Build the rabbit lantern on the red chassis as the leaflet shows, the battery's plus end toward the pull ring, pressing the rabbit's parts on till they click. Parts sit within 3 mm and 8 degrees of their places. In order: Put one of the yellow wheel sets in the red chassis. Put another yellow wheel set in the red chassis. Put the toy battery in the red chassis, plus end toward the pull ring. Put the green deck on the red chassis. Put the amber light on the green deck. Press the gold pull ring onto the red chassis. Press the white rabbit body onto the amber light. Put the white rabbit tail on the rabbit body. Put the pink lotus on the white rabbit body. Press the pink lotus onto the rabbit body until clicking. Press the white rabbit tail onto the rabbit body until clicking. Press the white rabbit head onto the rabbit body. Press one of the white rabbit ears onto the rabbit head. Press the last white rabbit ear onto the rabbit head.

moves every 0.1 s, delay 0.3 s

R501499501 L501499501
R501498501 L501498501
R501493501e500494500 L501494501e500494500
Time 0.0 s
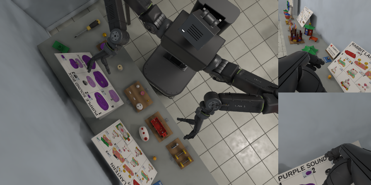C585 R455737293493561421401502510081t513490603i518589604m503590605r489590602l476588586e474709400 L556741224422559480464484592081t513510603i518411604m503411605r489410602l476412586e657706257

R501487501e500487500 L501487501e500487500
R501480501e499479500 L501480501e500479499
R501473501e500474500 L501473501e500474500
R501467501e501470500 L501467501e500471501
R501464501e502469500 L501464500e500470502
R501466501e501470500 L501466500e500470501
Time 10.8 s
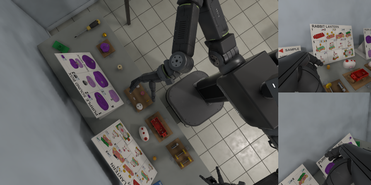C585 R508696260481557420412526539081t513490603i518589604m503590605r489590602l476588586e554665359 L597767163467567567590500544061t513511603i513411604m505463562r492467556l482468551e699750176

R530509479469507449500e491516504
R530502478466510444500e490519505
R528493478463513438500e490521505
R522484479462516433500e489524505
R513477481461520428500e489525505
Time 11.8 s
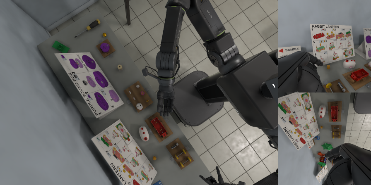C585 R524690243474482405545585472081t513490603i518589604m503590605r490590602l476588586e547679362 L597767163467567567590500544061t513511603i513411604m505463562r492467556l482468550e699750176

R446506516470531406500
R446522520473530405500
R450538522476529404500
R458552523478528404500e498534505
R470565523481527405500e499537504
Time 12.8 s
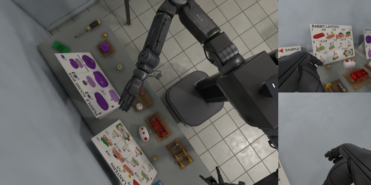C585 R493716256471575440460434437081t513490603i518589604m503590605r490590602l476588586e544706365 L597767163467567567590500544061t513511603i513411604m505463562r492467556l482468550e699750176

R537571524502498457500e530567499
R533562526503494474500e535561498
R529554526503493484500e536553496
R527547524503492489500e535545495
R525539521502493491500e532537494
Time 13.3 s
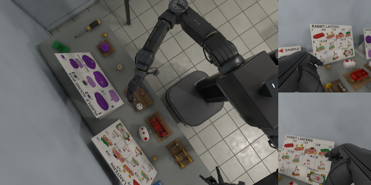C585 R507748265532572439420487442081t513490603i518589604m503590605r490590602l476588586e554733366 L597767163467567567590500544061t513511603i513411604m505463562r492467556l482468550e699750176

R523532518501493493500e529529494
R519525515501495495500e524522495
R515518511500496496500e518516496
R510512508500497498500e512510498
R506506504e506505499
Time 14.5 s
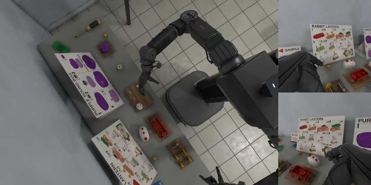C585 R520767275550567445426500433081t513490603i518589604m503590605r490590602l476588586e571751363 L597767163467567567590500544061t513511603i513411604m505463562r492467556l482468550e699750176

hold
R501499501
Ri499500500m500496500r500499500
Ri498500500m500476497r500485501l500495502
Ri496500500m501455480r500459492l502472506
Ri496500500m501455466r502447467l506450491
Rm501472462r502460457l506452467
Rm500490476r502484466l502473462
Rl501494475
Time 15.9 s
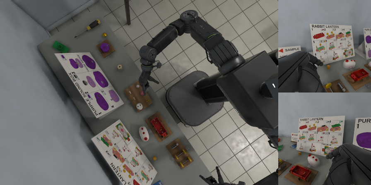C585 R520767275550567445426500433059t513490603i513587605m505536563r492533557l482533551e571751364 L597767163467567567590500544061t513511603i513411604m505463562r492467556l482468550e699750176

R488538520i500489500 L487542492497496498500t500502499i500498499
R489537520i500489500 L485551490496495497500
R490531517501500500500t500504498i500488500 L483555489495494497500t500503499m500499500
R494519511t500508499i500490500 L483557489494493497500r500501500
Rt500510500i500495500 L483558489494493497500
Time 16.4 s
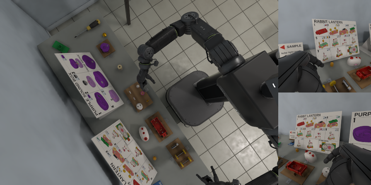C585 R516778281550567445426500433037t513504605i513569606m505536562r492534556l482533550e573754362 L593780160466569564588499548057t513508604i513414604m505464562r492466555l482468550e695754177

R500503502t500511500i500497500 L483556490494494497500
Rt500503500i500495499 L484552492494494497500
Rt501516497i502481495m500500498r500500498l500500499 L486542497
Rt500502500i499500500m500501500r500501500l500499500 L490531502
Rt500509499i500495499l500499500 L494519504
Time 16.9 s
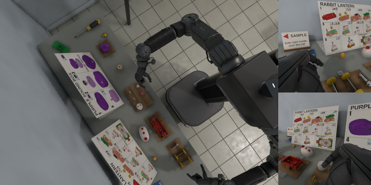C585 R515783284550567445426500433020t513515605i513559605m505536562r492533556l482533550e574755361 L586803156464575556584499555060t513510603i513412604m505463562r492467556l482468550e686762179

Rt499497501i499510502m500500501r500500501l500500501
hold
hold
hold
hold
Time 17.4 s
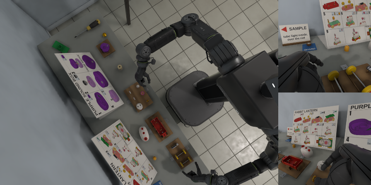C585 R515783284550567445426500433013t513521604i513556605m505537562r492534556l482533550e574755361 L583811156464576553582500557060t513510603i513412604m505463562r492467556l482468550e682766181

L498505504
L496510509
L493515512
L492516514
L493516513
L494513511
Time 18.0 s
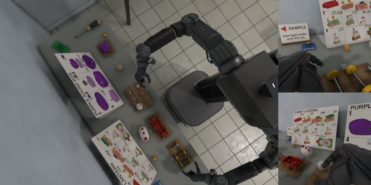C585 R515783284550567445426500433016t513519604i513559605m505536562r492534556l482533550e574755361 L582813158464577553582500557060t513510603i513412604m505463562r492467556l482468550e681767183

L496509507
hold
hold
L501500501
hold
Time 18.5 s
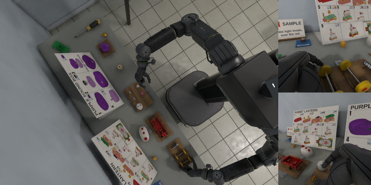C585 R515783284550567445426500433016t513519604i513559605m505536562r492534556l482533550e574755361 L579819162464577553582500557060t513510603i513412604m505463562r492467556l482468550e678769185

hold
Lt500491501i500510501
hold
Lt500492501i500509501
Lt500494500i500507500
Lt500499500i500503500
Lt500492501i500509501m500500499r500500499l500499499
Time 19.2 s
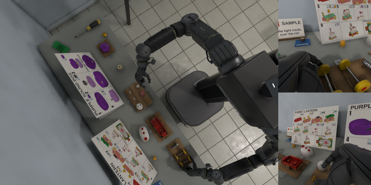C585 R515783284550567445426500433016t513519604i513559605m505536562r492534556l482533550e574755361 L579819162464577553582500557048t513502604i513421605m505463562r492467556l482468550e678769185

Lt500484501i500515501m500500497r500500498l501500498
Lt501478501i501520500r500500497
Lm500500497l501500498
Lm500500497r500500498l501500498
Lr500500498
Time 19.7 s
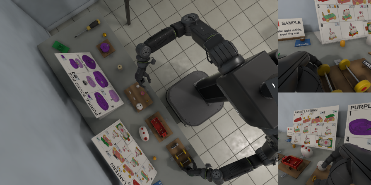C585 R515783284550567445426500433016t513519604i513559605m505536562r492534556l482533550e574755361 L579819162464577553582500557044t513500605i513424605m505463560r492467553l483468548e678769185

Lt500481500m500500497r500500498l500500498
hold
Lm500500498r500500498l500500498
Lm500500498r500500498
hold
L501500500t501480500m500500498r500499498l500499499
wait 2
L501491500
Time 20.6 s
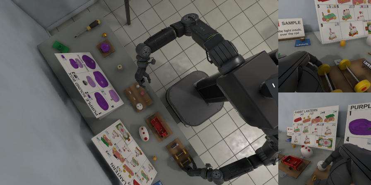C585 R515783284550567445426500433016t513519604i513559605m505536562r492534556l482533550e574755361 L579819162464577553582500557044t513500605i513424605m505463553r492466548l482467544e678769185

L499481501
L496472506499500500500m500499500r499499499l500499499
L490469514498500499500
L481472527497500499500e494506508
L472476539497500498500
L464481548496500498500r500499500l500499500
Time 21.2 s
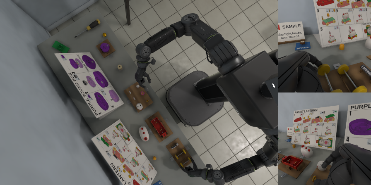C585 R515783284550567445426500433016t513519604i513559605m505536562r492534556l482533550e574755361 L577812163464577552582500557044t513500605i513424605m505462553r491465547l482466543e680768184

L461486552495500497500
L459490554495500497500
L459492555495500497500
L459495555496500498500
L459497556496500498500
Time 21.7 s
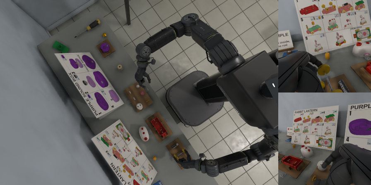C585 R515783284550567445426500433016t513519604i513559605m505536562r492534556l482533550e574755361 L564805182467582548582500557045t513500605i513424605m505462553r491465547l482465543e670775192

L459499556496500497500e458509525
L459500556495500497500e458504511
L459503555495500497500e456499500
L459506554495500497500e454495496
L462510552495500497500e453493497
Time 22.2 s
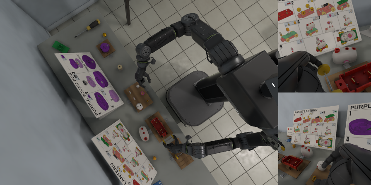C585 R515783284550567445426500433016t513519604i513559605m505536562r492534556l482533550e574755361 L547805204471586543582500557045t513500605i513424605m505462553r491464547l482465543e653780204

L466514547495500498500e457493505
L476518535496500498500
L485519522
L494514510
hold
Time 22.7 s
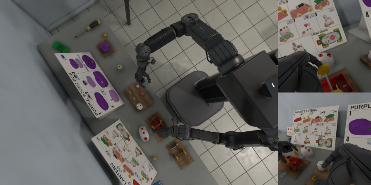C585 R515783284550567445426500433016t513519604i513559605m505536562r492534556l482533550e574755361 L531809224475590536582500557045t513500605i513424605m505462553r491464547l482465543e636778204

L501505501
hold
Lt498480500
hold
L503505501500500501500
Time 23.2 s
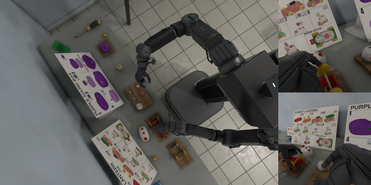C585 R515783284550567445426500433016t513519604i513559605m505536562r492534556l482533550e574755361 L529812226475590536582500557045t514500605i513424605m505462553r491464547l482465543e633778206

L504507502499500503500
L505509503498500504500
L505510503497499505500
L504509502497499504500
hold
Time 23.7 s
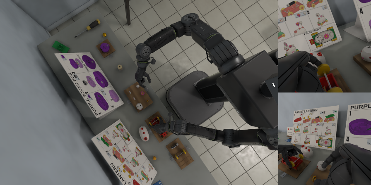C585 R515783284550567445426500433016t513519604i513559605m505536562r492534556l482533550e574755361 L529813227473590535582502556045t514500605i513424605m505462553r491464547l482465543e634778207

L504509501
L503511501
L503513501
L502513500
L502509499
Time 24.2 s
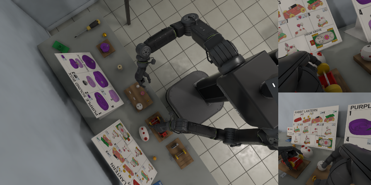C585 R515783284550567445426500433016t513519604i513559605m505536562r492534556l482533550e574755361 L530814227471590533582506557046t514501605i513423605m505462553r491464547l482465543e636779208

L502508499500500501500
L502506499
hold
hold
hold
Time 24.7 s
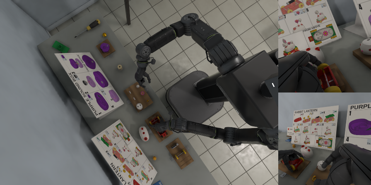C585 R515783284550567445426500433016t513519604i513559605m505536562r492534556l482533550e574755361 L530819228470590533582507557046t512501605i513424605m505462553r491464547l482465543e636779209

R506500493 Lt501484500i501515500
R512500486 Lt500495501i500505501
R518499478 Lt500501500i500499500
R522499473 L502501499i500498500
R521499474 L503493498t500501500i500498500
R517499479 L506484495t500502500i500498500
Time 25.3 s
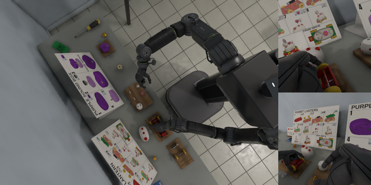C585 R517783281550567445426500433016t513519604i513559605m505536562r492534556l482533550e574756361 L530819227469589532582507557048t512502604i513423605m505462553r491464547l482465543e637779209

R511499486 L511477488501500500500t500505499i500494500m500500502r500500501l500501501
L517476480502500500500t501506499i500491499m500501504r500502503l500500502
L526482468504500501500m500502506r500501505l500501503e525498470
L533489458505500502500m500501506r500501503l501502505e535495462
L539495450506500502500i499500500m500500505r500500502l501501503
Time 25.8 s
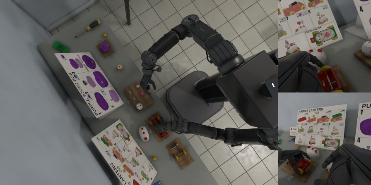C585 R523783273550567445426500433016t513519604i513559605m505536562r492534556l482533550e576757360 L532814225470589533582507557055t512506604i513416605m505462554r491465548l481465543e639779206

L541498446506501503500r500500502l500500502
L542499445507501503500m500500502l500500501
L543499444506501502500r500500502l500500501
L543498444506500502500r500500502l500500501
L543498444506500502500l500500501
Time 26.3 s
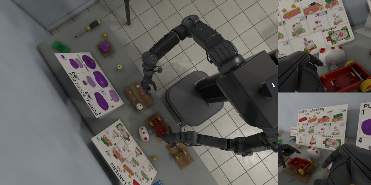C585 R523783272550567445426500433016t513519604i513559605m505536562r492534556l482533550e576757360 L545811208468586539582505557060t513510603i513412604m505463562r492466553l482466548e656776190

L543499444507500502500
L542499444507501503500r500500501e535454454
L541499446507501503500e529449455
L538500450506500502500e521449459
L528504463505500501500l501501500
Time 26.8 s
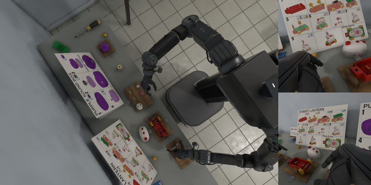C585 R523783272550567445426500433016t513519604i513559605m505536562r492534556l482533550e576757360 L563810185465581547582502557060t513510603i512412604m505464562r492466555l482466549e673763172

L518508477503499501500
L509508489
Ll500500501
hold
hold
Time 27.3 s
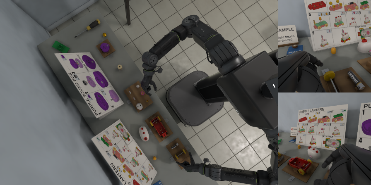C585 R523783272550567445426500433016t513519604i513559605m505536562r492534556l482533550e576757360 L574812170463577553582500557060t513510603i512412604m505464562r492466555l482467550e678748161

hold
hold
hold
L500499502
hold
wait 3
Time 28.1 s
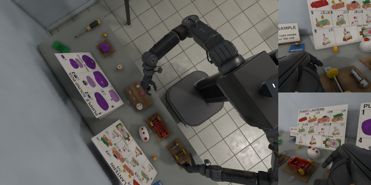C585 R523783272550567445426500433016t513519604i513559605m505536562r492534556l482533550e576757360 L575813169463577553582500557060t513510603i512412604m505464562r492466556l482467550e678749161

L496506506500501500500
L491512511
L489516514
L490517514
L494512510
hold
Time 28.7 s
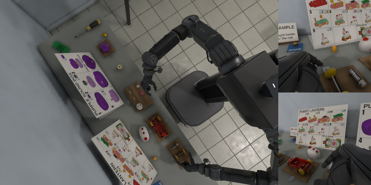C585 R523783272550567445426500433016t513519604i513559605m505536562r492534556l482533550e576757360 L573815171463576553583500556060t513510603i512412604m505464562r492466556l482467550e676752163

L500502502
hold
hold
hold
hold
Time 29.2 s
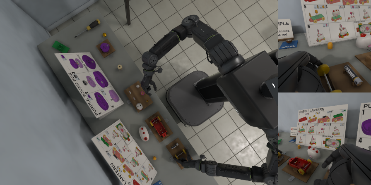C585 R523783272550567445426500433016t513519604i513559605m505536562r492534556l482533550e576757360 L571819174464577553583500556060t513510603i512412604m505464562r492466556l482467550e674755165

Lt500494501i500503501
Lt500491501i500505501
hold
Lt500494500i500505500
Lt500495500i500505500
Lt500494500i500505500
Lt500498500i500501500
Lt500492501i500508501m500500499r500500499l500500499
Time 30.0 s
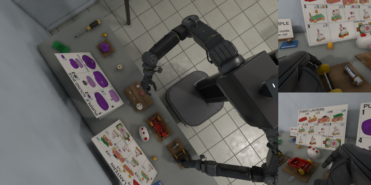C585 R523783272550567445426500433016t513519604i513559605m505536562r492534556l482533550e576757360 L571819174464577553583500556046t513500604i513419605m505464562r492466556l482467550e674755165

Lt501485500i501515501m500500497r500500497l500500498
Lt501480500i501520501l501500498
Lm500500497l501500498
Lt500479499i501520500m500500497r500500498l501499498
Li501519500r500500498
Lm500500497r500500498l500500498
hold
Lm500500498r500500498l500500498
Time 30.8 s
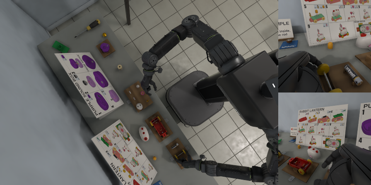C585 R523783272550567445426500433016t513519604i513559605m505536562r492534556l482533550e576757360 L571819174464577553583500556043t513498605i513422605m505463557r492466551l482466547e674755165

Lm500500498r500500498
L500495501
L500485501m500499498r500499498l500499498
L498477504
L494472510499500499500
L485474521497501498500
L475478532495501497500
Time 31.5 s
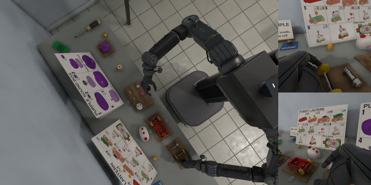C585 R523783272550567445426500433016t513519604i513559605m505536562r492534556l482533550e576757360 L570815175464577553583500556043t512498605i513422605m505463553r492465548l482466543e675755165

L467484542493500496500t502480499r500499499
L462489548492500496500
L459493551491500495500
L458496552491500495500
L459500551491500495500
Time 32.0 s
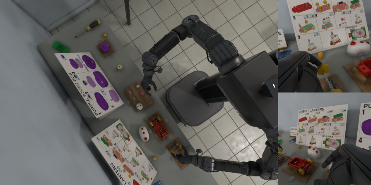C585 R523783272550567445426500433016t513519604i513559605m505536562r492534556l482533550e576757360 L561808187468582548583500556044t513498605i513422605m505462553r492465547l482465543e669764173

L462504549492500495500e451520535
L469508541493500496500
L479513529
L489514516
L496510507
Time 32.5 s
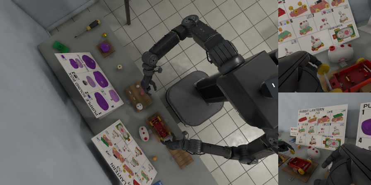C585 R523783273550567445426500433016t513519604i513559605m505536562r492534556l482533550e576757360 L544809207474589538583500555044t513498604i513422605m505462553r492464547l482465543e650775188

hold
hold
hold
hold
hold
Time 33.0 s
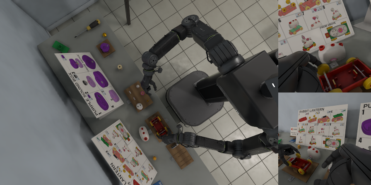C585 R523783273550567445426500433016t513519604i513559605m505536562r492534556l482533550e576757360 L541813211475590537583501555044t513498604i513422605m505462553r492464547l482465543e646776191

hold
R502499499 L502499498
hold
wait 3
L501501500499501499500
L502502500
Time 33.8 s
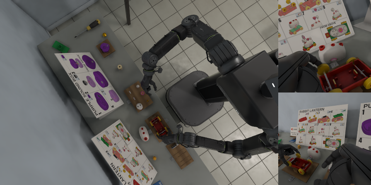C585 R523783272550567445426500433016t513519604i513559605m505536562r492534556l482533550e576757360 L541813210475590537583501555044t513498604i513422605m505462553r492464547l482465543e646776191

L502505501
L502506500
L501508500
L501508500
L501508500
L501508500
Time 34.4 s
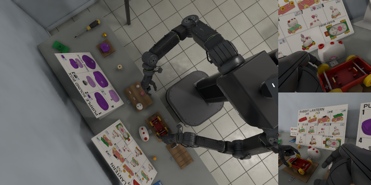C585 R523783272550567445426500433016t513519604i513559605m505536562r492534556l482533550e576757360 L542815211476590536584500555044t513498604i513422605m505462553r492464547l482465543e646776191

Lt500480499l500499500
L501503500
hold
hold
hold
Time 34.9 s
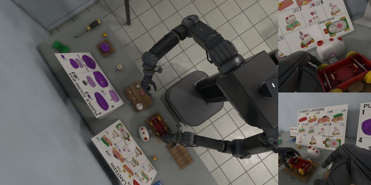C585 R523783272550567445426500433016t513519604i513559605m505536562r492534556l482533550e576757360 L542818211476590536584500555044t513498604i513422605m505462553r492464547l482465543e646776192

R505501491500496502500 Lt500490501i500510501
R509504481500492504500 Lt499500500i500501500
R513507469501486506500 Lt500501500i500499500
R517510459501482508500 L502498499t500501500i500498500
R519511453501479509500 L503490497t500501500i500498500
R521512450501477510500 L506480494t500502500i500498500
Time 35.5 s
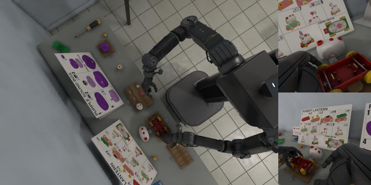C585 R525785268552569449431498427016t513519604i513559605m505536562r492534556l482533550e573758358 L542818211476590536584500555046t513500604i512421605m505462553r492464547l482465543e646776192

R522512449501477511500 L511473489501500500500t500507500i500494500m500501503r500500502l500502502
R523512448501476511500 L518471483503500500500t500506500i500496500m500501506r500501503l500501502
R523512447501476511500 L529473473506501500500i500497500m500501507r500501506l501502504
R523512447501476511500 L539476463508502500500m500500505r500501505l500501502e538479460
R523512447501477511500 L546478456510502501500m500500504e546471455
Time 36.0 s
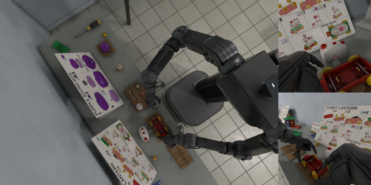C585 R533790249555577467457492410016t513519604i513559605m505536562r492534556l482533550e562764344 L544811208476590537584500555055t513507604i512414605m505463556r492465549l481466544e649775189

R523512447501477511500 L550478453510502501500l500500501
R523513447501477511500 L551478452511502500500r500500502
R523513446501477511500e479499443 L551478452510502500500
R523513447501477511500e480495442 L551479452510502500500l500500501
R523513448501477511500e483492441 L552479452510502500500l500500501
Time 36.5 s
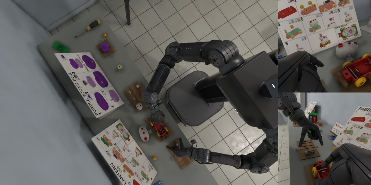C585 R542796228551585486490490401016t513519604i513559605m505536562r492534556l482533550e554769322 L562801191477584548585494553056t513507604i512414605m505464562r492466554l482467547e667764172

R523513450501477511500e484488440 L552479453510503500500l500500501
R522512451500477511500e488485439 L552478452511502500500l501500502
R522512451500477511500e491482437 L551478451511502501500
R521512452500477511500e494477435 L550478451510501501500
R521512454501478511500e496472435 L548479452509501501500
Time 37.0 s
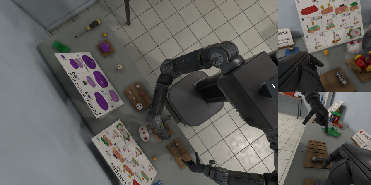C585 R551802207540591503524493403016t513519604i513559605m505536562r492534556l482533550e547766298 L583793173479577560587486548056t513507604i512414605m505464562r492466555l482467549e686739159

R519513457501479511500e503472437 L545480455509501500500
R516515468500484509500e509480450 L537482463508501501500
R512516481 L528486473506501501500
R507512492499495503500 L517490484
hold
